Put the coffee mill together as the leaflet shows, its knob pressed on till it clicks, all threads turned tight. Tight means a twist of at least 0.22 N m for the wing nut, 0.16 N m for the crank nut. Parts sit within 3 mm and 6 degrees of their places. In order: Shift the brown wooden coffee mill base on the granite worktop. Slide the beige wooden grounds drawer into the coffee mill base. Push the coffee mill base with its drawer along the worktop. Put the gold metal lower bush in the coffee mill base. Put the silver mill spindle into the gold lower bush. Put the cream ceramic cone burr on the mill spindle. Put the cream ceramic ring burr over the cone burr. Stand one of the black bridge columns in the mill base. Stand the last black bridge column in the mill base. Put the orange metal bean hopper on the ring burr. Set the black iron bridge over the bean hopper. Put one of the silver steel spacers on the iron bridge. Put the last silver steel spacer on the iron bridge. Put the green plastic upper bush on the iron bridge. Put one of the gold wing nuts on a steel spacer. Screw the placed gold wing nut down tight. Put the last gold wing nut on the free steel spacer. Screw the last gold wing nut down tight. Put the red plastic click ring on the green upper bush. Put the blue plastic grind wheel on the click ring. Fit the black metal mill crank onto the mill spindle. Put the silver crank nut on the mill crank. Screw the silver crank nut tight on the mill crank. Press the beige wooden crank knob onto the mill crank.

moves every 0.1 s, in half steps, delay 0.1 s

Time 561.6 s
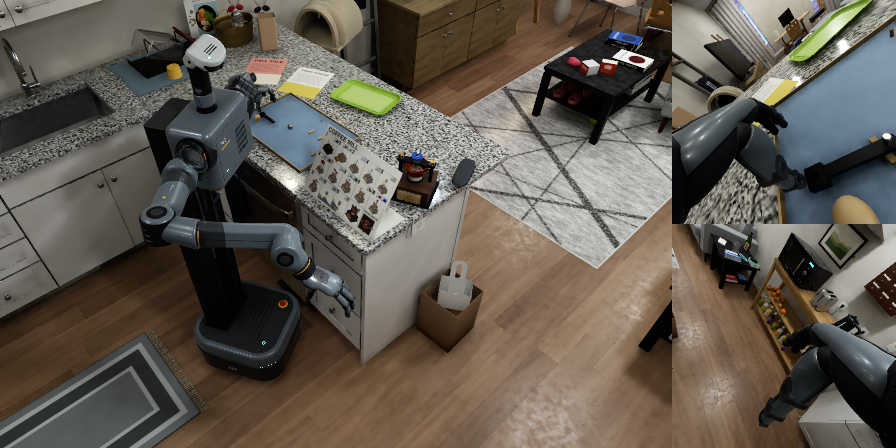C546 R487796464501600500597499474096t516487622i529606623m506607624r482607621e375746490 L400864818511599512432517429076t516500624i528407625m506407625r487460566e368804710

hold
Lt502500499
hold
hold
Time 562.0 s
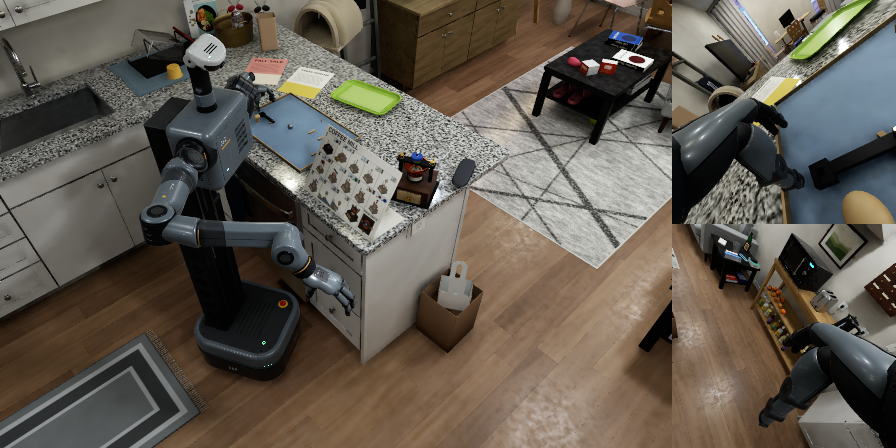C546 R487795465501600500597499474096t516487622i529606623m506607624r482607621e375746490 L399865819512598513432518429075t516499624i528407625m506407625r487460566e368803711

L499490502
L500476500
L504462495
L509456489
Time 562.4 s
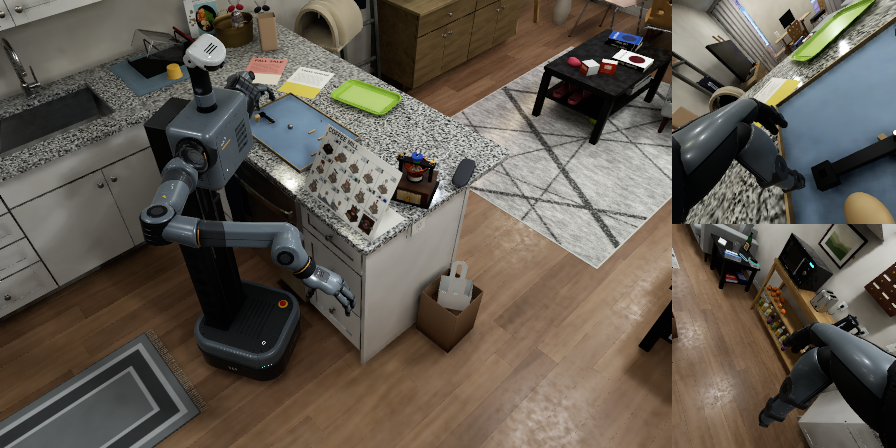C546 R487795465501600500597499474096t516487622i529606623m506607624r482607621e375746490 L399862819512598513432518429076t517500623i528407625m506407625r487460566e367803710

L518466478
L524486470
L520502478
L512512489
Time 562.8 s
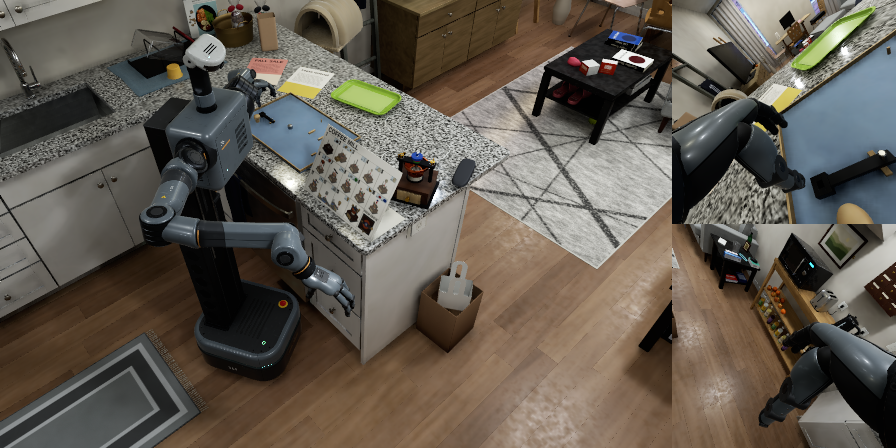C546 R487795465501600500597499474096t516487622i529606623m506607624r482607621e375746490 L403855815512598513432518429076t517500623i528407625m506407625r487460566e363803706

L504512495
hold
hold
hold
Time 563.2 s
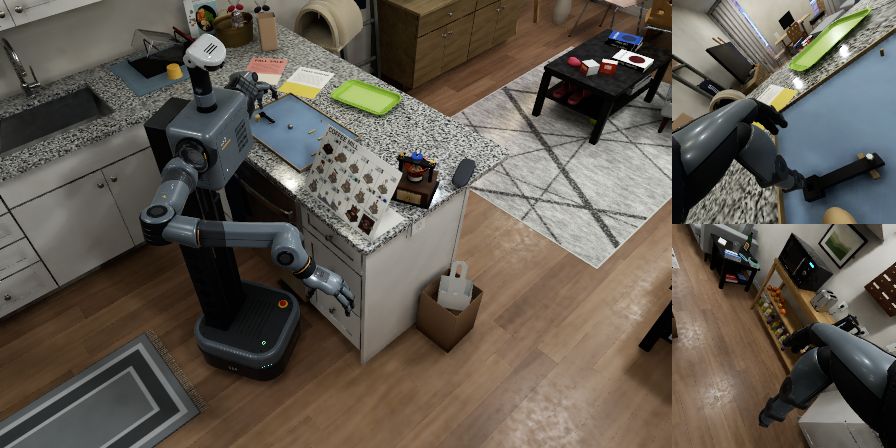C546 R487795465501600500597499474096t516487622i529606623m506607624r482607621e375746490 L404857813512598513432518429076t517500623i528407625m506407625r487460566e363804705

L502520501
L502538504
L500532503
L500518500
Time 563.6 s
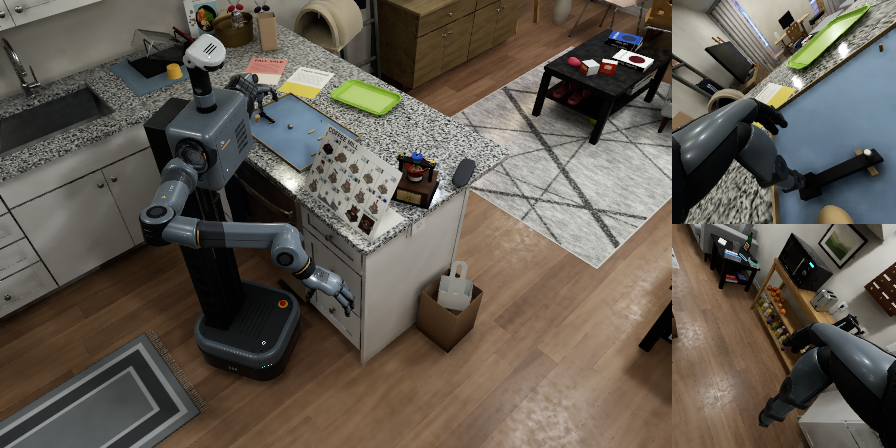C546 R487795465501600500597499474096t516487622i529606623m506607624r482607621e375746490 L404861813512598513432518429076t517500623i528407625m506407625r487460566e365805705

L500512500
L498510499
L498510499
hold
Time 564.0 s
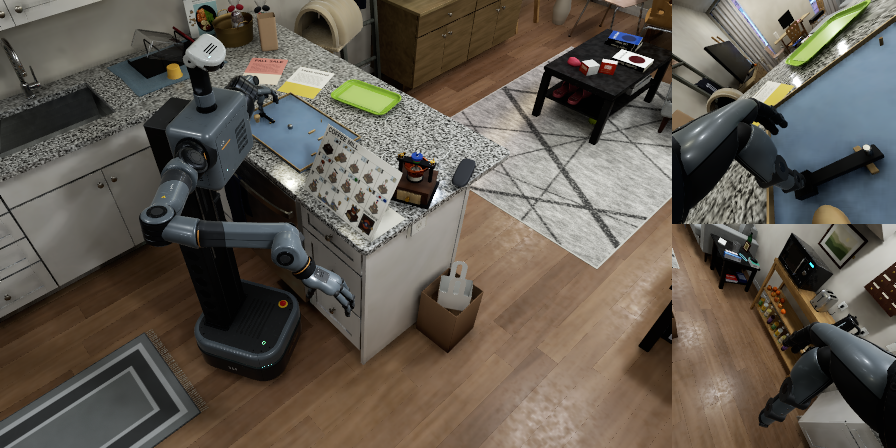C546 R487796465501600500597499474096t516487622i529606623m506607624r482607621e375746490 L404863813512598513432518429076t517499623i528407625m506407625r487460566e366805706

Lt500501501
hold
hold
L497510500
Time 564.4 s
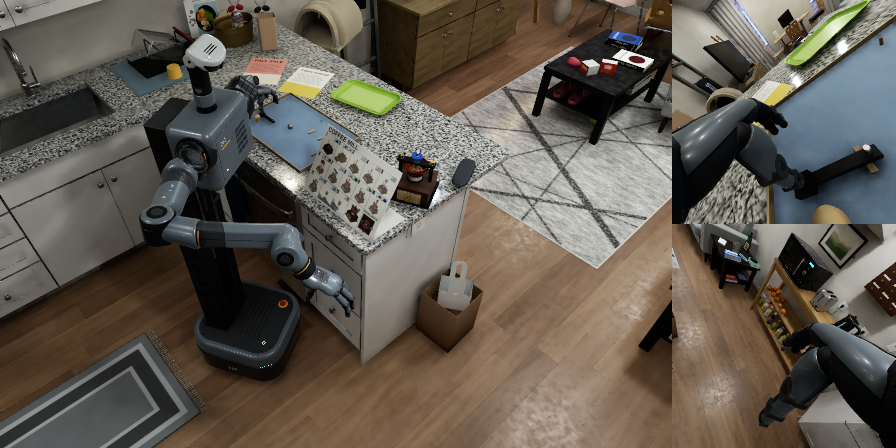C546 R487796465501600500597499474096t516487622i529606623m506607624r482607621e375746490 L405863814511599513432517429076t517499624i528407625m506407625r487460566e366805706

L496510505
L492510509
L487510513t498501499
L485510516
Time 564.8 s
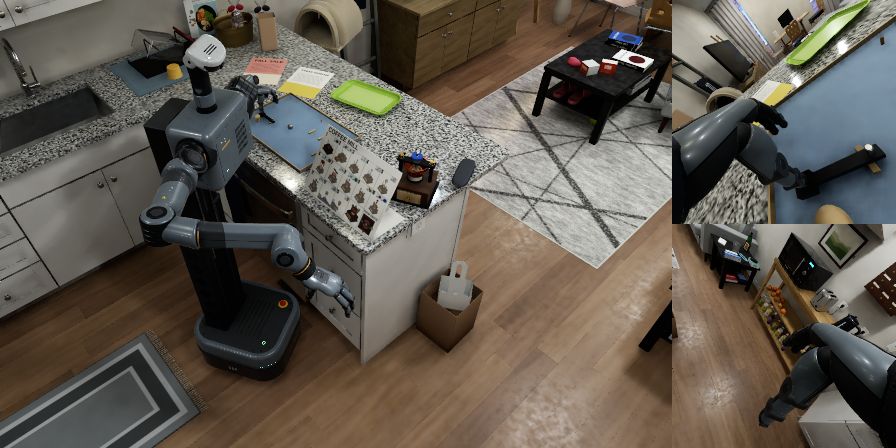C546 R487796464501600500597499474096t516487622i529606623m506607624r482607621e375746490 L404863814511599513432517429076t519500624i528407625m506407625r487460566e366805707

L485508516t497500499
L485508516
L486508514t497500500
R500498503 L488508511t497499500
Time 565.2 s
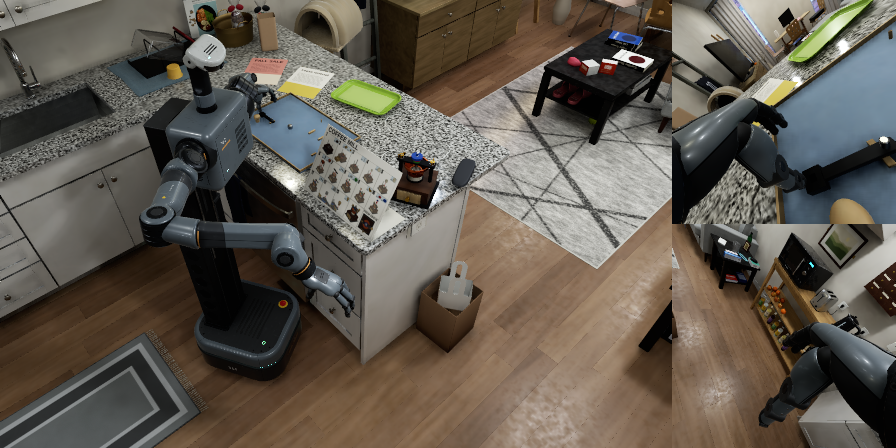C546 R487796464501600500597499474096t516487622i529606623m506607624r482607621e375746490 L401863817511599513432517429077t518500623i528407625m506407625r487460566e367803710

L494500511t500499500
hold
hold
Lt501500500
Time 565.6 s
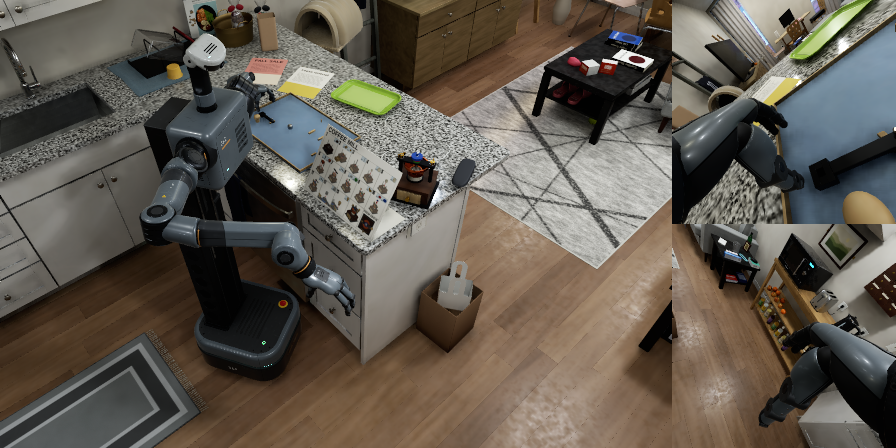C546 R487795465501600500597499474096t516487622i529606623m506607624r482607621e375746490 L399865819512598513432517429076t516499623i528407625m506407625r487460566e368803711

hold
L499500502
L499490502
L500476500
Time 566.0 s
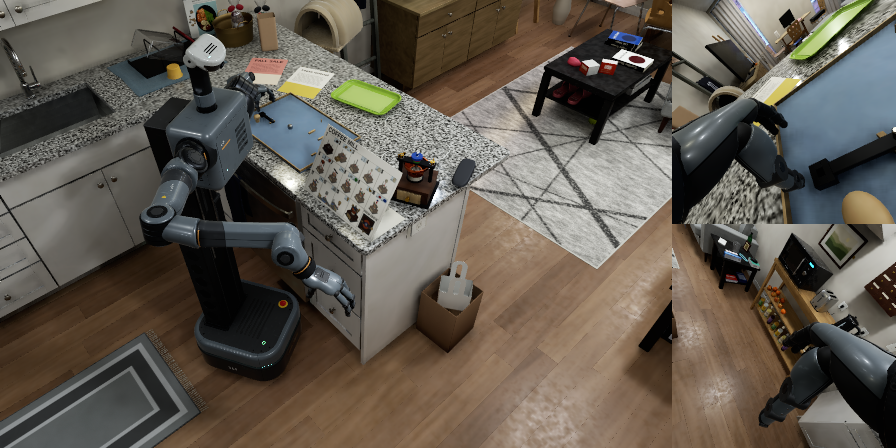C546 R487795465501600500597499474096t516487622i529606623m506607624r482607621e375746490 L399864819512598513432518429076t517499623i528407625m506407625r487460566e368803711

L504462495
L507456488
L518468478
L524486470
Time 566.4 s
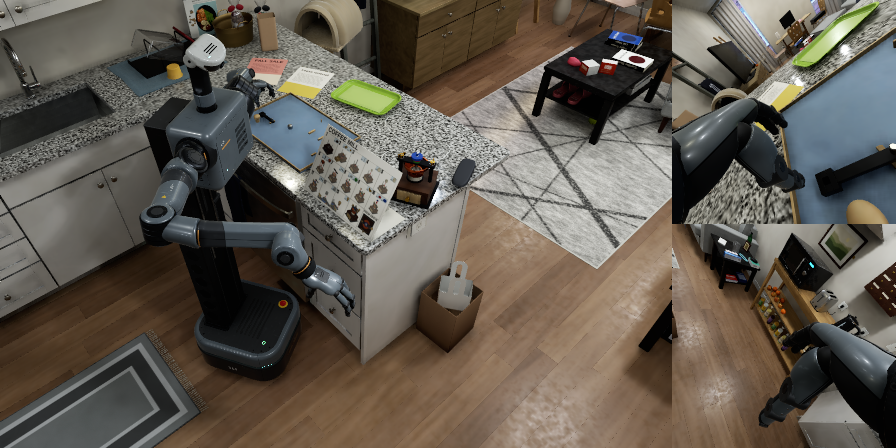C546 R487795465501600500597499474096t516487622i529606623m506607624r482607621e375746490 L401856818511598514432518429076t517499623i528407625m506407625r487460566e365802709

L520502478
L512512489
L505512497
hold
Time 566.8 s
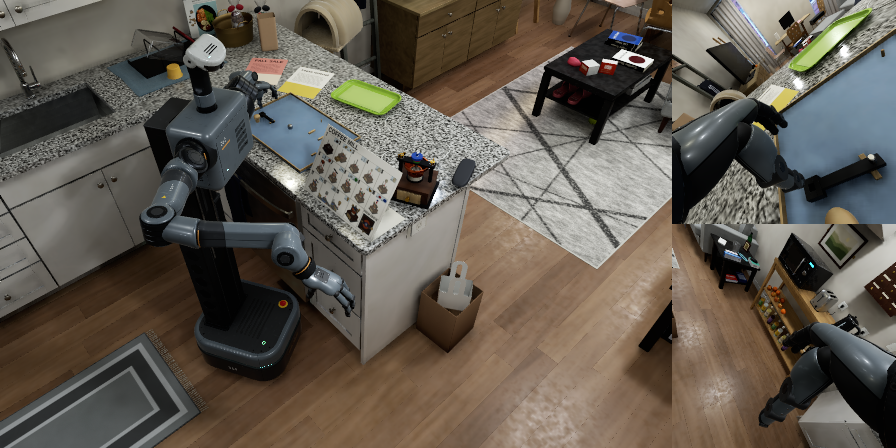C546 R487796465501600500597499474096t516487622i529606623m506607624r482607621e375746490 L404857813512598513432518429076t517499623i528407625m506407625r487460566e363804705

hold
hold
L498520499
L500538500
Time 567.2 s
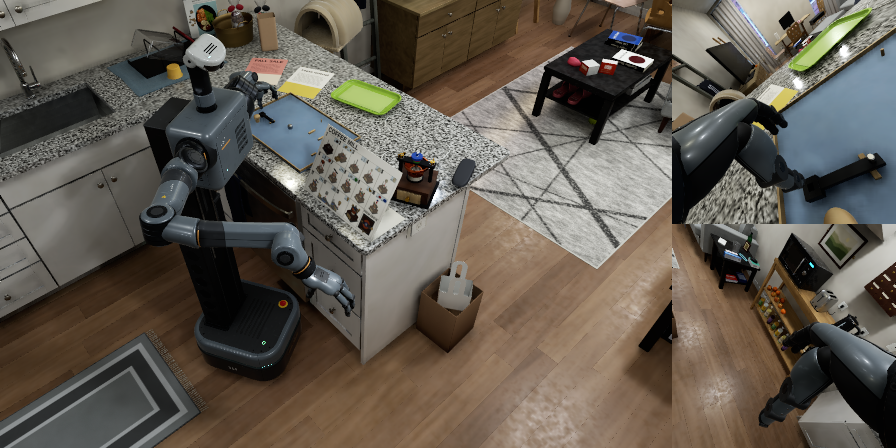C546 R487795465501600500597499474096t516487622i529606623m506607624r482607621e375746490 L404857813512598513432518429076t517499623i528407625m506407625r487460566e363804705

L502532501
L502518501
L500512500
L498510499
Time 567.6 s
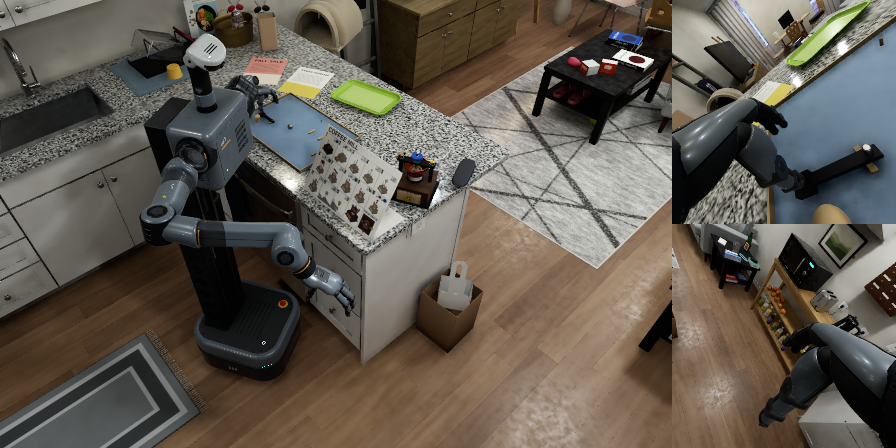C546 R487795465501600500597499474096t516487622i529606623m506607624r482607621e375746490 L404863814512598513432518429076t517500623i528407625m506407625r487460566e365805705

L498510499
hold
hold
L502510501t500502501
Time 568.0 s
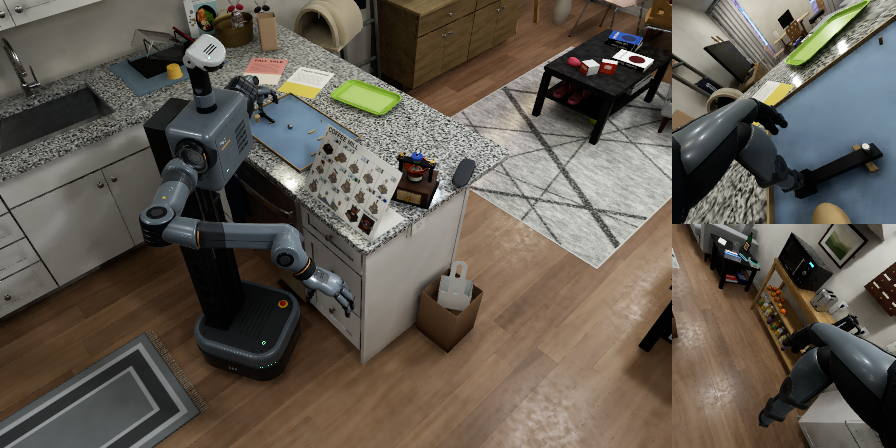C546 R487796464501600500597499474096t516487622i529606623m506607624r482607621e375746490 L404863813511598513432517429075t517499623i528407625m506407625r487460566e365805706

L503510503
L508510506
L511510512
L514510514
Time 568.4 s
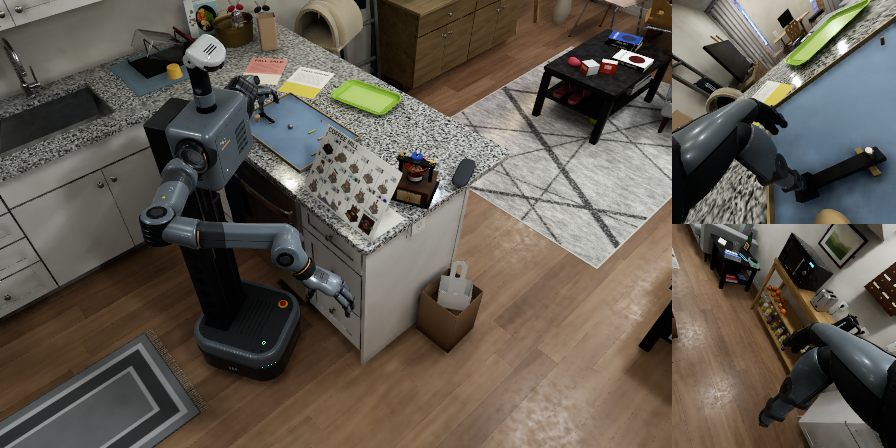C546 R487796464501600500597499474096t516487622i529606623m506607624r482607621e375746490 L405863814511599513432517429079t516503624i528407625m506407625r487460566e366805707

L516510513t500495500
L516508513
L516508513t501492501
L516508513t502491501
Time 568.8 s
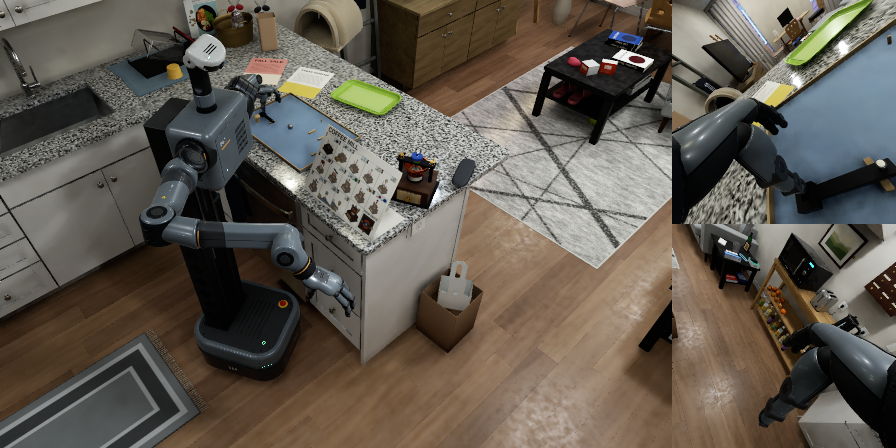C546 R487796465501600500597499474096t516487622i529606623m506607624r482607621e375746490 L408864817511599513432516429081t516505623i528407625m506407625r487460566e368805709

L512508510t502491501
Lt502491501
Lt502491501
hold
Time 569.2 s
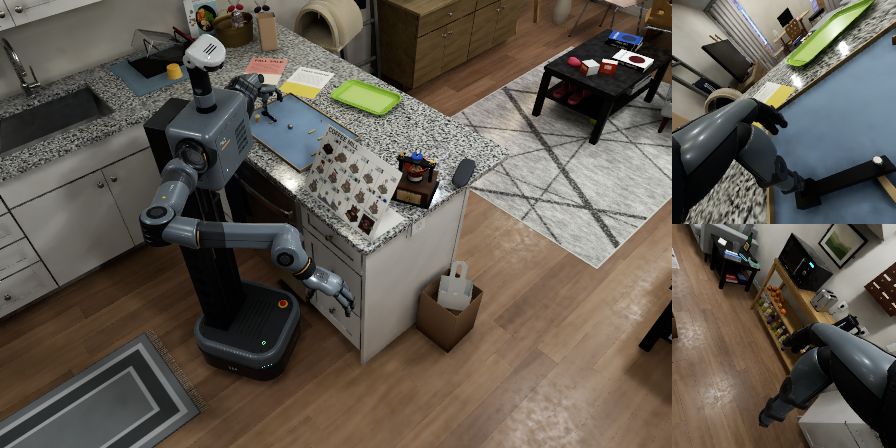C546 R487796464501600500597499474096t516487622i529606623m506607624r482607621e375746490 L409864818511599513432517429078t516502623i528407625m506407625r487460566e370804711

Lt502492501
L503508503
Lt502493501
L503506503t502494501
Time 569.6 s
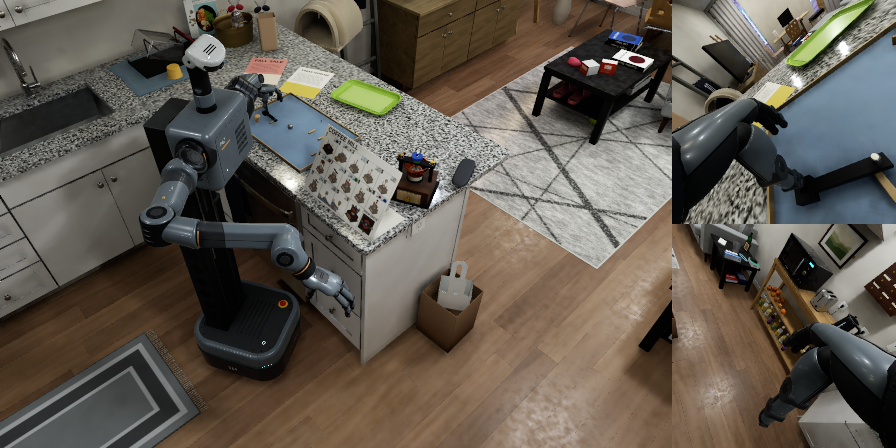C546 R487796464501600500597499474096t516487622i529606623m506607624r482607621e375746490 L410864818511599513432517429075t516498624i528407625m506407625r487460566e370804711

L502496501
L502482501t501497500i500503500m500503500
L495466496498502499500t500502500i499509500m500508500
L487458487495506503500t499504499i499513500m500512500e483488496
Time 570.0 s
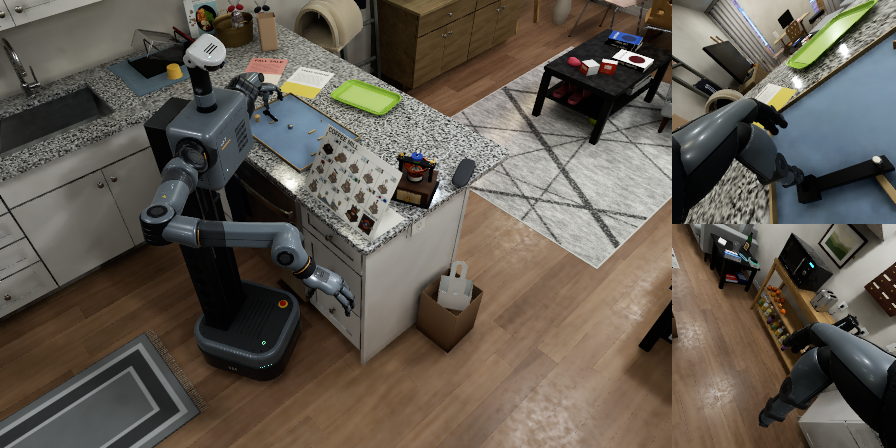C546 R487795465501600500597499474096t516487622i529606623m506607624r482607621e375746490 L410861819511599513432517429069t518494624i528409625m506409625r487460566e369804711

L473468473490510510500i499512500m500512500
L463486463487514513500t499498500i500501500m500501500
L467502468487514513500t500482500i500505500m500505499r500500499
L475512477487510510500t500495500m500505500r500500501
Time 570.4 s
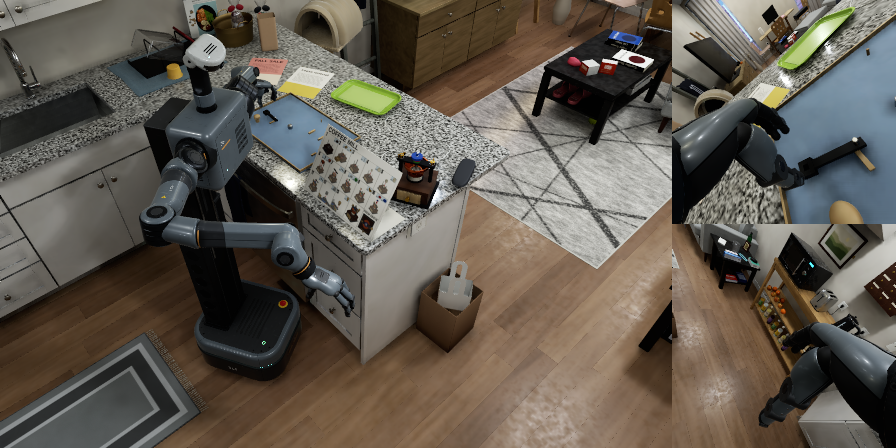C546 R487795465501600500597499474096t516487622i529606623m506607624r482607621e375746490 L403856812504600505425506434060t517496624i527419625m506419625r487460566e364801710

L484516485492506507500t500494500m500505500
L493516492496504505500t500497500m500502500r500500501
L497508497t500496500
L498502499t500496500
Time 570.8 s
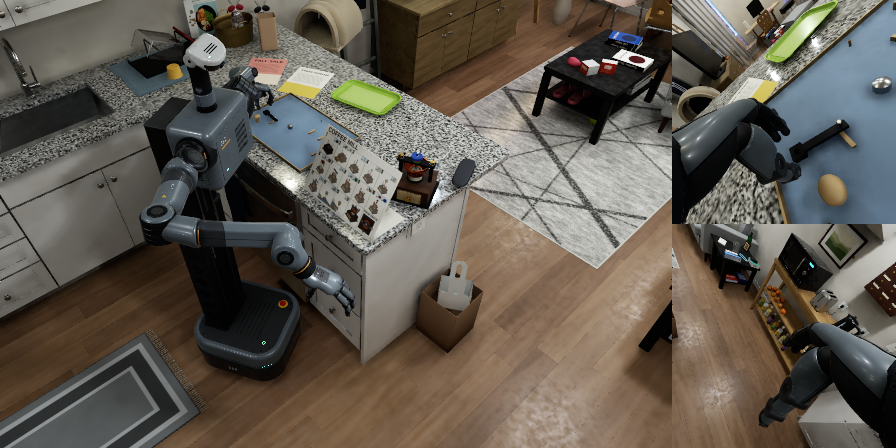C546 R487795465501600500597499474096t516487622i529606623m506607624r482607621e375746490 L400859809500600499422499437045t517486624i526424625m506424625r487460567e363799710

Lt500492499i500505499m500504499r500500499
Lt501481496i499510498m500510497r500500497
L502500501t500499500i500499500m500499500r500501500
L505508504500504500500t500505501r500500501
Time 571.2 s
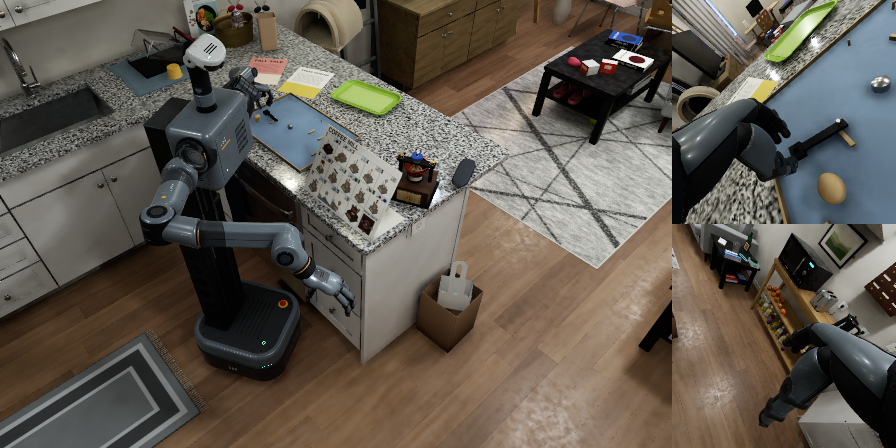C546 R487795465501600500597499474096t516487622i529606623m506607624r482607621e375746490 L400859809500600499422499437026t517473622i526431623m506430623r487460565e363799710

L509518505498506499500m500494502
L507526503498504499500
L503530503t500502500
L500530500
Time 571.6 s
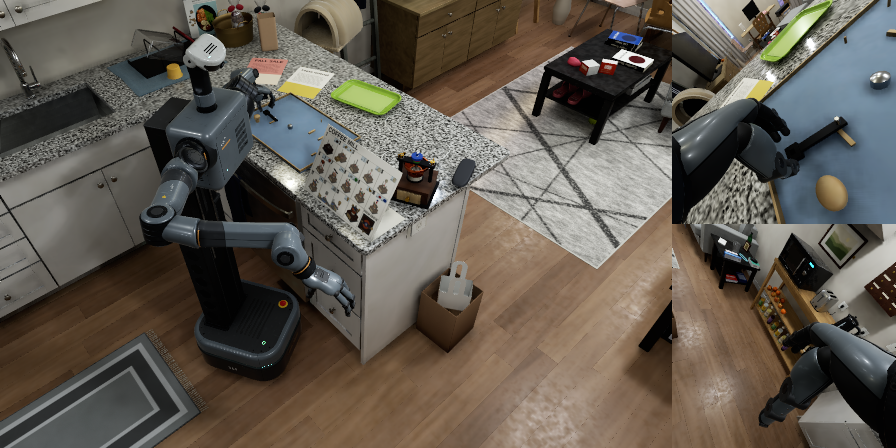C546 R487795465501600500597499474096t516487622i529606623m506607624r482607621e375746490 L401863810500600499420499440040t517481624i526425624m506424625r487460567e365800712

L498530499
L500522500
L500510500
L500504500
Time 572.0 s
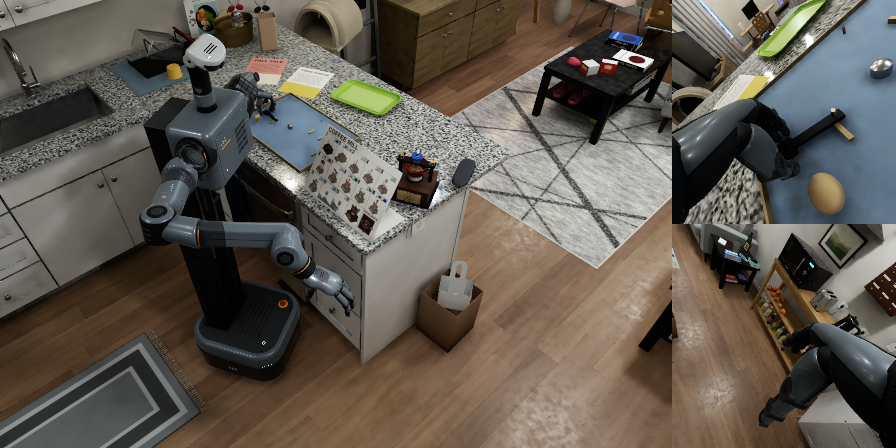C546 R487795465501600500597499474096t516487622i529606623m506607624r482607621e375746490 L401869810500600499420499440041t517482624i526425624m506424625r487460567e368801712

hold
Lt500497500i500502500m500503500
Lt500495500i500504500m500505500
Lt500495500
Lt500495500i500504500m500505500
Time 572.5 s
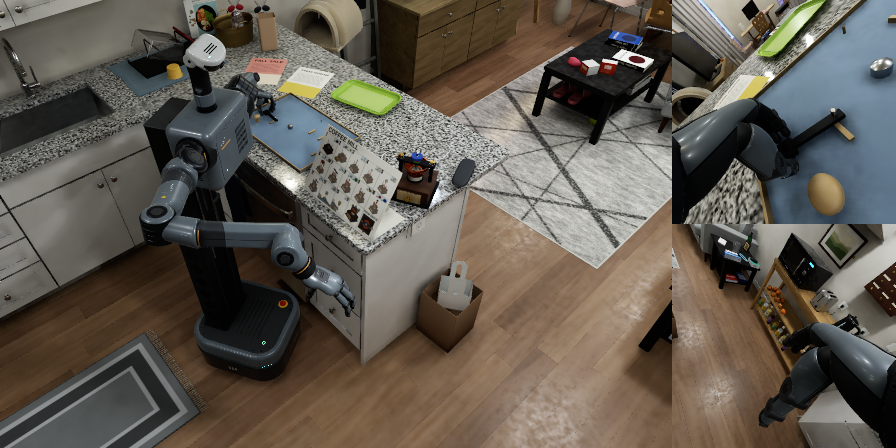C546 R487795465501600500597499474096t516487622i529606623m506607624r482607621e375746490 L401869810500600499420500440035t517479624i526427624m506428624r487460567e368801712

Lt500495500i500504500m500505500
Lt500495500i500504500m500505500
Lt500495500i500504500m500505500
Lt500495500i500504500m500505500
